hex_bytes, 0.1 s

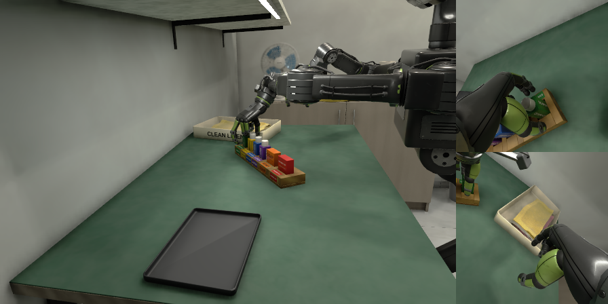R 277 234 1290, -1 100 0, -94 -1 35, 41, tips 15 8 124, 15 85 125, 6 44 75, -10 40 66, -21 39 59. L 52 322 1110, -1 100 -1, 95 1 32, 64, tips 15 -7 125, 23 -86 126, 7 -86 125, -10 -41 60, -22 -40 55. Base. Camera 382, -2 32 95, 100 5 0

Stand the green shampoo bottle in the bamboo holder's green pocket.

80080080080080080092A8008008008008008008008008008008008008008008008008008008008008004F8800800800800800800800800800800806812800800800800800800
